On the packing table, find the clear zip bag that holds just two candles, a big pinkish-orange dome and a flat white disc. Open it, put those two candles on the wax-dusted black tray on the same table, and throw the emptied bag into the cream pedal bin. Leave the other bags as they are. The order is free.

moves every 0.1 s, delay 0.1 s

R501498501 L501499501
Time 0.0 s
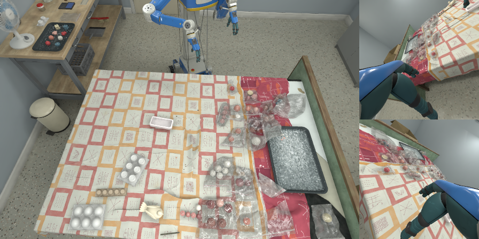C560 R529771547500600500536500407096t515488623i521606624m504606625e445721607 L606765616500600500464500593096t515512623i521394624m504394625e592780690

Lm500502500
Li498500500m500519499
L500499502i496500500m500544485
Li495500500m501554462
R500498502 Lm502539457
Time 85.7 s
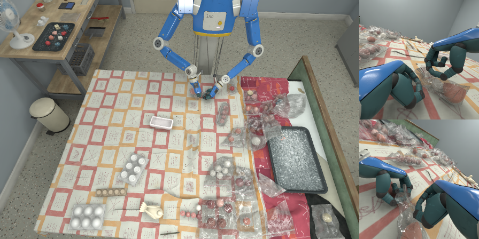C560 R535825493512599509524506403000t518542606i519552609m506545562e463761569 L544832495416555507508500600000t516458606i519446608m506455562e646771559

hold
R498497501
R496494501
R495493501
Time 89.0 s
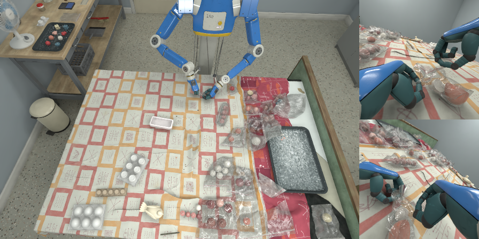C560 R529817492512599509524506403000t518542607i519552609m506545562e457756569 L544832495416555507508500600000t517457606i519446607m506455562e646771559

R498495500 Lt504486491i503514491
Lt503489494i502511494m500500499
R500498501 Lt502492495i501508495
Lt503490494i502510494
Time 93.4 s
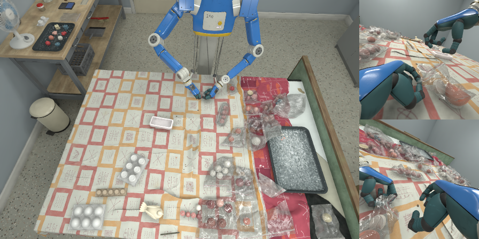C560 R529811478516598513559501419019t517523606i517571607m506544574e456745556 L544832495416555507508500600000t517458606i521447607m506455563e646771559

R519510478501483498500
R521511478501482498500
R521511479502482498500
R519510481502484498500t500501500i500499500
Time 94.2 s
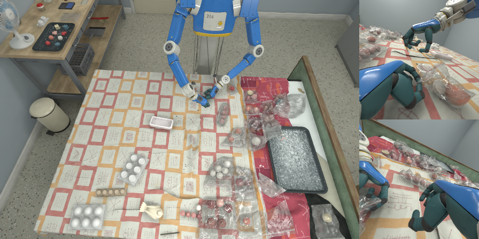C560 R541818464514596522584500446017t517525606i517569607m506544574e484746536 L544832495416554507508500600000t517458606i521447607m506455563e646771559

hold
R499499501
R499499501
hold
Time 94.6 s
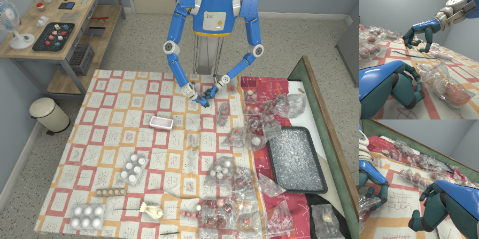C560 R540818464514597522584500446017t517525606i517569607m506544574e484746536 L544832495416554507508500600000t517458606i521447607m506455563e646771559

hold
R495490515497494502500t500504500i500496500
R491481530494489503500t500504499i500496499m500500499
R490479538492486503500t500503500i500497500m500499500e457493517
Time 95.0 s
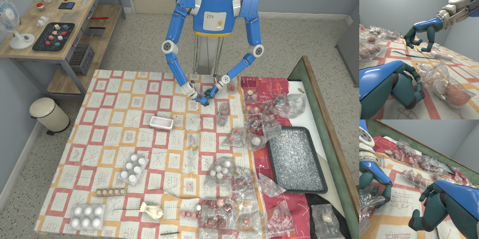C560 R539816468511597520587500451014t517526606i517567607m506544574e481746538 L544832495416554507508500600000t517458606i521447607m506455563e646771559

R491482538492485503500t500505498i501495498m500500499
R493486537493485503500t500501501i500499501m500500501
R495490536493485502500t501503499i501496499m500500499
R497495534494485501500t500498501i499502501m500500501
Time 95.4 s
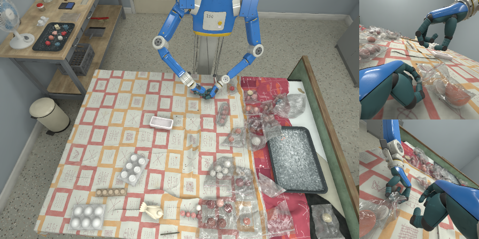C560 R536810483503599510595500470008t517530606i518564607m506544574e465743546 L544832495416555507508500600000t517458606i521447607m506455563e646771560

R497500532494486501500
R498505527495489501500t500498501
R499510522497491501500i500501500
R500515514498494501500
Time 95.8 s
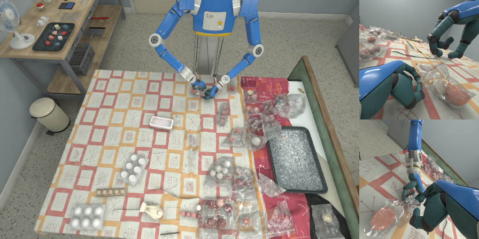C560 R535812495500600501599500489011t518529606i517565608m506544575e457743553 L544832495416555507508500600000t517458606i521447607m506455563e646771559

R500520509
R500522505499499500500
R500521503
R501513502
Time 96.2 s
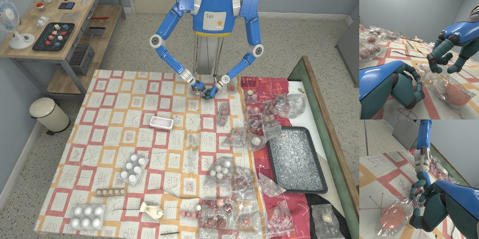C560 R534820498500600500600500492011t518529606i518565607m506544575e458746555 L544832495416555507508500600000t517458606i521447607m506455563e646771559

hold
hold
hold
hold
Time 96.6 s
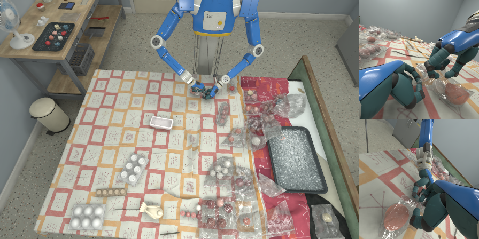C560 R535822498500600500600500492011t518529606i518565607m506544575e460748555 L544832495416555507508500600000t517458606i521447607m506455563e646771559

hold
hold
R501498501
hold
hold
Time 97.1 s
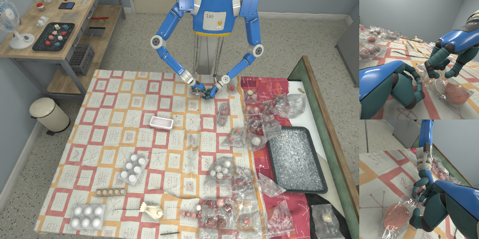C560 R535822498500600500600500492011t518529606i518565607m506544575e460748555 L544832495416555507508500600000t517458606i521447607m506455563e646771559

hold
R499502496t499495500i499504500
R498506492
R498508490
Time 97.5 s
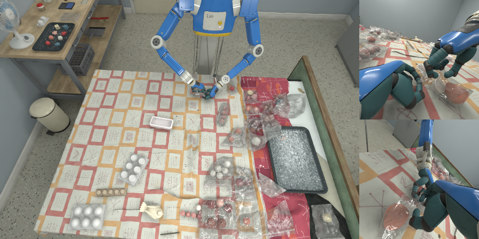C560 R534824496500600500600500492016t517525606i517568607m506544575e461749554 L544832495416555507508500600000t517458606i521447607m506455563e646771559

R498508490t500499500
R496509490500500500500
R496510492i500501500
R496510493500500500500
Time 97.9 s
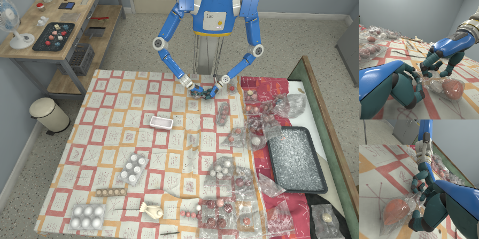C560 R533828492500600500600500492017t517524606i517569607m506544575e464750553 L544832495416555507508500600000t517458606i521447607m506455563e646771559

R496509494
R498506496
Lt502490494i499509494
Ri499501501 Lt503488493i500511493
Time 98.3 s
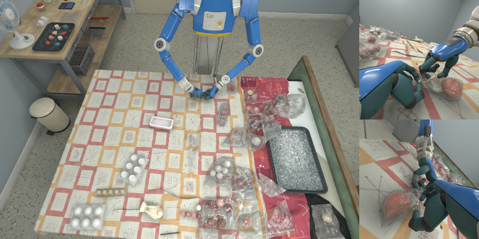C560 R532831490500600500600500493017t517525606i517569607m506544575e466751552 L544832495416555507508499600000t517457606i522447608m506455563e646771559

Lt503486491i499512491
Lt503485490i499514490
hold
Lt504489494i502511493
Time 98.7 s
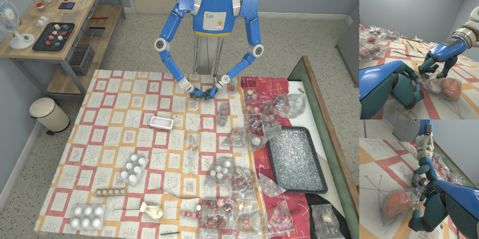C560 R532831490500600500600500493017t517525606i517570608m506544575e467751552 L544832495416554507508500600000t515457605i519446607m506455563e646771559

R500497501 Lt503493496i501508495m500500499
R501488501500503502500e493492497 Lt504492496
R501478502500506503500e487486496
R502475502501509504500i500499499 Lm500500501
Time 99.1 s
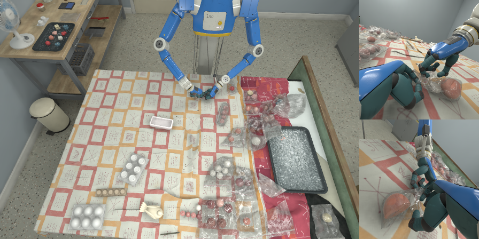C560 R532827490498600500599502488017t517525606i517570608m506544575e464748551 L544832495416554507508500600000t515457605i519446608m506455562e646771559

R502479503502510503500
R503485502502513503500
R502490502502516502500
R502494503503517502500
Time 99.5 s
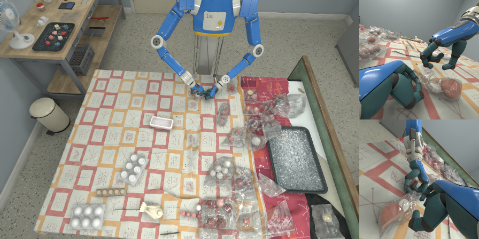C560 R533821491494600503596507473017t517524606i517569607m506544575e461745551 L544832495416554507508500600000t515457605i519446608m506455563e646771559

R501497504504518502500
R502498504504519501500
R502498504503519501500
R502498504503519501500
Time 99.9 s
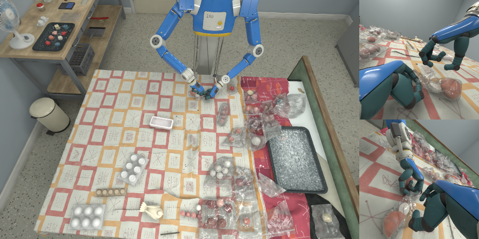C560 R533820492494599511584511446017t517524606i517569607m506544575e459746554 L544832495416554507508500600000t515457605i519446608m506455563e646771559

R503497504503519501500
R503498504504519502500
R502498503504519502500
R502498503503519501500
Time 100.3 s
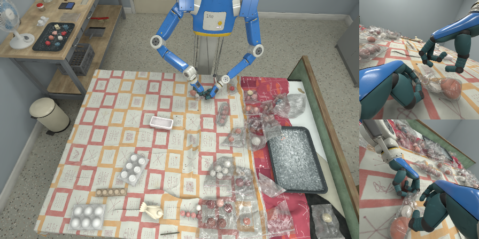C560 R534819493496598518566516426017t517524606i517569607m506544575e460749556 L544832495416555507508500600000t515457605i519446608m506455563e646771559

R502498504503519501500
R502498504504519502500
R501498504504519502500
R501498504503519502500
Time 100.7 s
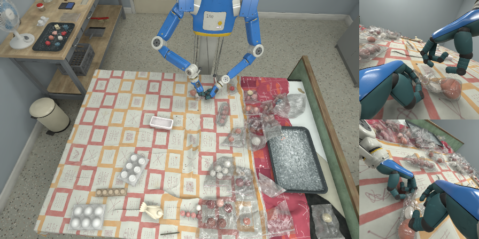C560 R535819495500597524542522412017t517524606i517569607m506544575e462753558 L544832495416555507508500600000t515457605i519446608m506455563e646771559

R502498504503518501500
R502498503502512501500
R500499501
hold
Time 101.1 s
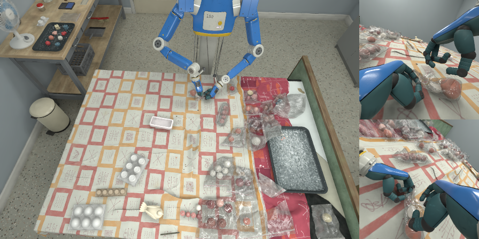C560 R535819496503596527526525407017t517524606i517569607m506544575e463755560 L544832495416555507508500600000t515457605i519446608m506455563e646771559

R500499501500500500500
hold
R499497501499500499500 L500497501
R489489501496497495500 L500487501496501502500
R476479501491495490500 L500474501492502504500
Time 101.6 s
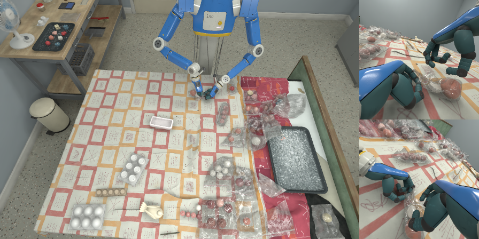C560 R535819496504596526526524407017t517524606i517569607m506544575e463755560 L544832495416554507508500600000t515457605i519446608m506455563e646771559

R468473502489493487500 L499467502490502505500
R468472502488493486500 L498466502489502505500
R471474501488493486500 L498467502488502505500
R475476502489493487500e471473522 L498469501488502506500
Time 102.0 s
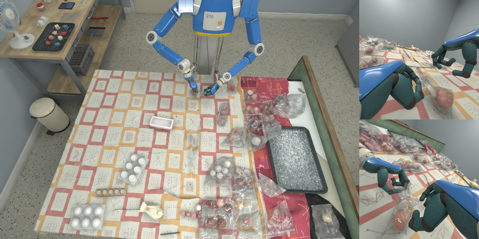C560 R523808496520597511538502408017t517524606i517569607m506544575e446746574 L543818495413549502510515598000t515457605i519446608m506455563e649773567

R481478502489493487500e475471516 L498472501488502506500
R487480502489493486500e480473512 L499474501487502507500e479514530
R491483502489494487500 L499477502487502507500t504491495i502509495e473515531
R494485502490494488500e491487508 L499480502487502506500t504489493i502511493e473512526
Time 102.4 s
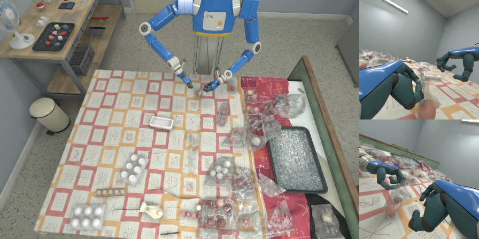C560 R516799496538593498546479414017t517524606i517569607m506544575e437735580 L542807495409541496511534594000t515457605i519446608m506455563e642778579

R497487502490494488500e499508516 L499481501487502506500t504487492i501512492e474509519
R497486501490494487500e509531528 L500480501486503507500t504485491i500513491e475507514
R498485502489493486500e517544534 L499478501485503507500t505484489i502515489e478505509
R497484503488493486500 L499477502485502507500t506482488i503517488e480504505
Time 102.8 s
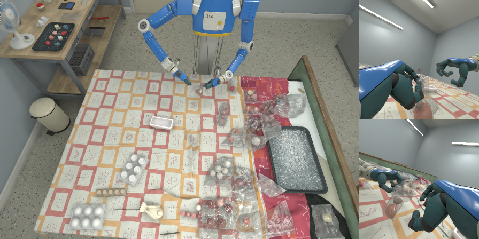C560 R514793496554584488547459422017t517524606i517569607m506544575e439743590 L541799495405531493511552585000t514457605i519447608m506455563e633781585

R497484502487493486500 L499478501485502508500
R498485502488493487500 L500479501486503508500i504517487
R499485502488493487500 L499479501485503507500
R500486502488493486500 L499480501485503507500
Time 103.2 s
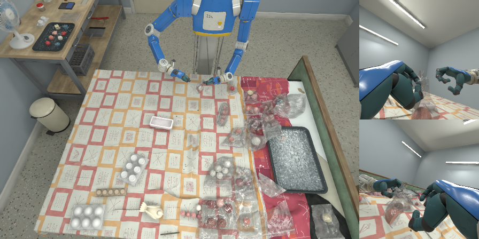C560 R513787496570569481544437436017t517524606i517569607m506544575e450758597 L541789495402519491507570571000t514456605i519447608m506455563e625782586

R502487502489493486500 L498481501485503507500
R504488502489493487500 L498482501485503507500
R505488502488493487500 L498484501485503507500
R506488502488493486500 L498484500485503508500
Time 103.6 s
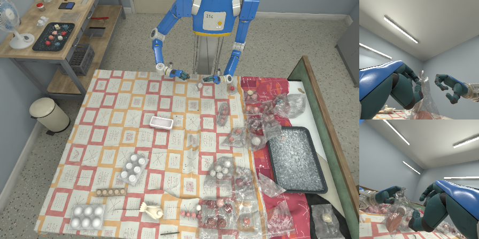C560 R514781497584550478536419453017t517524606i517569607m506544575e459766595 L539782496401507492501584554000t514456605i519447608m506455563e619782581

R506488501488493486500 L498484500485503507500e491497481
R507488501489493487500e524513483 L498484501485503507500e492496479
R507489501489493487500e529513482 L498484501485503507500e491495479
R508489501488493487500e531512480 L498484501485503507500e489494478
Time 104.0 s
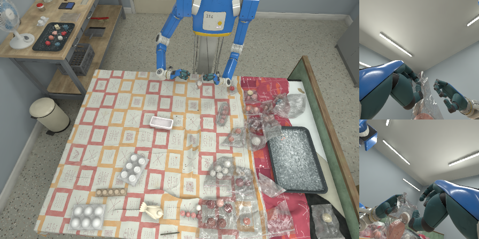C560 R516776497593532479524408469017t517524606i517569607m506544575e466770591 L538776496400496495495593538000t513456605i519447608m506455563e616781576

R508489501488493487500e528509478 L498484501485503507500e492493476
R507489501489493487500 L498485500485503507500e494492474
R507488501489492487500 L497484501484503507500e495491472
R507488501489493487500 L497484501485503507500e495490473
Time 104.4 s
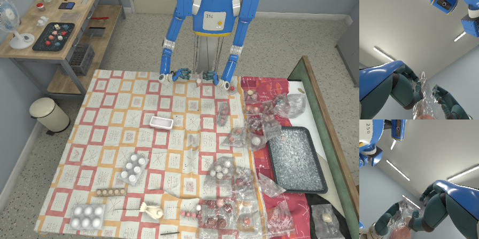C560 R519771497599508486506401490017t517524606i517569607m506544575e479774580 L537769496401484502484598515000t513456605i519447608m506455563e611777564

R507490501491494489500 L499487501488502506500e495491478
R504495502495497495500 L500493501
hold
R501498502
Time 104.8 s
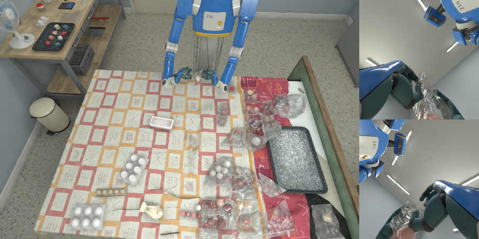C560 R521768497600495492495400501017t517524606i517569607m506544575e482773575 L536765496403477507478597502000t513456605i519447608m506455563e610775558

hold
hold
hold
R502499500
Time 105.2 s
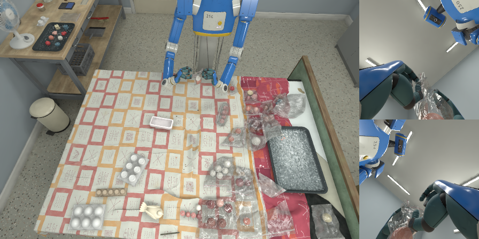C560 R521768497600495492495400501017t517524606i517569607m506544575e482773574 L536765496403478507478597502000t513456605i519447608m506455563e610775558

L501498501
hold
hold
hold
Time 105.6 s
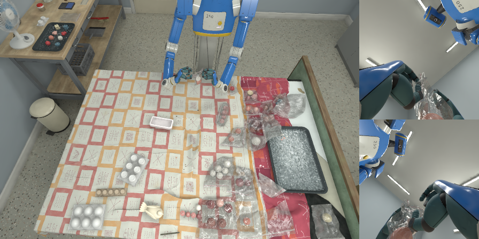C560 R521768497600495492495400501017t517524606i517569607m506544575e482773574 L536765496403478507478597502000t513456605i519447608m506455563e610775558

R502498501
R510498501497500500500
R519498500495500500500
R524498500494500500500
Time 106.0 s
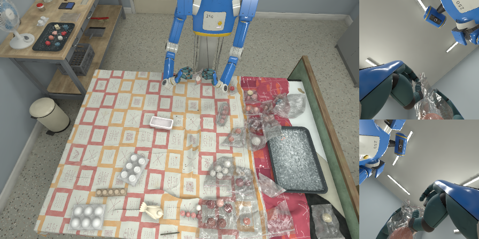C560 R523768497600495492495400502017t517524606i517569607m506544575e483774574 L536765496403478507478597502000t513456605i519447608m506455563e610775558

R524498500494500501500
R521498500495500501500
R518497500496500500500
R516498500497501500500
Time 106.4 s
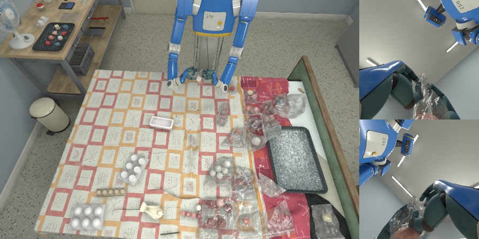C560 R533767496600495493496401511017t517524606i517569607m506544575e489774571 L536765496403478507478597502000t513456605i519447608m506455563e610775558

R514498500
R512498501499500500500
R511498501
R508499501
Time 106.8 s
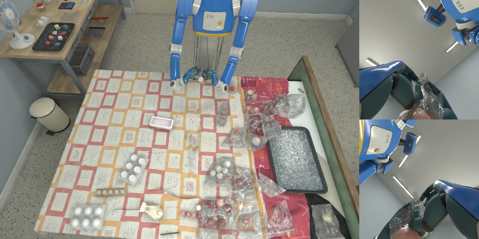C560 R538767496600495492496401513017t517524606i517569607m506544575e491775571 L537765496403478507478598502000t513456605i519447608m506455563e611775559

R505499501i500500501
hold
hold
hold
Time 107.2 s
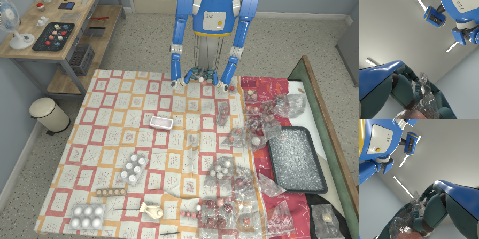C560 R539768496600495492496401513017t517524606i517569608m506544575e492775571 L537765496403478507478598502000t513456605i519447608m506455563e611775559

Ri500501501
hold
Rt500499501
hold
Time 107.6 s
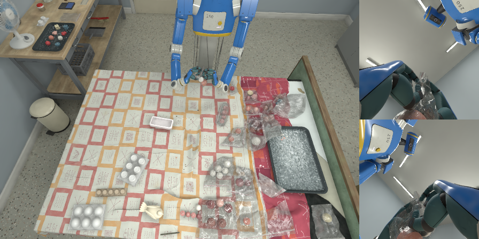C560 R539768496600495492496401513017t517524606i517569608m506544575e492775571 L537765496403478507478598502000t513456605i519447608m506455563e611775559

hold
Ri499501500
Rt501504501i500495500
R503498501t501505500
